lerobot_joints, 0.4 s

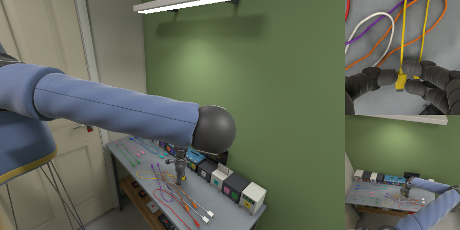R joints 78 61 -114 105 -46 -16 95, 671 -403 37, 16 11 -98, 82 53 20, 7, tips 0 -19 159, 15 7 161, -15 14 160. Torso joints 891. Base. Camera 36 -882 814, 69 60 -41, 66 -75 1
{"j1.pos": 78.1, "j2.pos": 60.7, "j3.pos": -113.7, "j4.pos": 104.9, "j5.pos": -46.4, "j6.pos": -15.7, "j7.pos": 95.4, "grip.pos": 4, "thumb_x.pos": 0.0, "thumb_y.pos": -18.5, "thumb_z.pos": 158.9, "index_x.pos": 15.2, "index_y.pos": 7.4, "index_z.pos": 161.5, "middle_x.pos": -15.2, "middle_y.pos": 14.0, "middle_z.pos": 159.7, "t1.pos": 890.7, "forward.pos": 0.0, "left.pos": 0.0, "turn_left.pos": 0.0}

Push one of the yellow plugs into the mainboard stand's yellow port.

{"j1.pos": 85.4, "j2.pos": 60.6, "j3.pos": -112.9, "j4.pos": 108.2, "j5.pos": -57.4, "j6.pos": -11.2, "j7.pos": 91.3, "grip.pos": 0, "thumb_x.pos": 0.0, "thumb_y.pos": -6.5, "thumb_z.pos": 152.9, "index_x.pos": 15.2, "index_y.pos": -4.8, "index_z.pos": 154.7, "middle_x.pos": -15.2, "middle_y.pos": 5.0, "middle_z.pos": 155.8, "t1.pos": 890.8, "forward.pos": -0.1, "left.pos": 0.0, "turn_left.pos": 0.0}
